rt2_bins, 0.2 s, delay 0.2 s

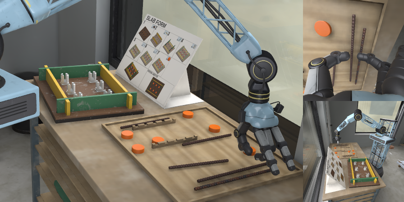R 704 -443 851, -3 -9 -100, -31 -95 9, 19, tips 0 -22 158, 30 124 157, 0 20 160, -30 125 157. Camera -492 -1059 1556, 70 60 -39, 67 -74 6

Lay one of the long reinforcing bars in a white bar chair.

0 126 128 116 128 128 128 224 128 128 128 128 128 128 128 128 128 128 128 128
